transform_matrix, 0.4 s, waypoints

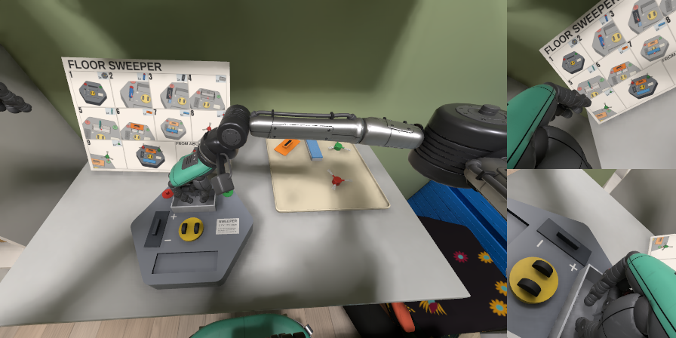R 428 88 60, 0 -1 -100, 6 100 -1, 6, tips 15 31 125, 16 61 125, 6 43 74, -10 40 66, -21 39 60. L 420 315 285, 0 0 -100, -100 -1 0, 96, tips 15 12 123, 21 -106 124, 4 -106 125, -13 -107 122, -28 -104 102. Base. Head -7 37. Camera 171 -10 448, 65 -10 -75, -12 -99 2
right matrix: -0.998 0.059 0.005 0.428 0.059 0.998 -0.008 0.088 -0.005 -0.008 -1.000 0.060; gripper: 0.006; thumb: 0.015 0.031 0.125; index: 0.016 0.061 0.125; middle: 0.006 0.043 0.074; ring: -0.010 0.040 0.066; little: -0.021 0.039 0.060
left matrix: 0.009 -1.000 0.000 0.420 -1.000 -0.009 -0.001 0.315 0.001 0.000 -1.000 0.285; gripper: 0.096; thumb: 0.015 0.012 0.123; index: 0.021 -0.106 0.124; middle: 0.004 -0.106 0.125; ring: -0.013 -0.107 0.122; little: -0.028 -0.104 0.102
base: 0.000 0.000 0.000
head: -0.120 0.652

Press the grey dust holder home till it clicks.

right matrix: -0.998 0.060 0.006 0.428 0.060 0.998 -0.008 0.088 -0.006 -0.008 -1.000 0.037; index: 0.015 0.063 0.126; ring: -0.010 0.040 0.067
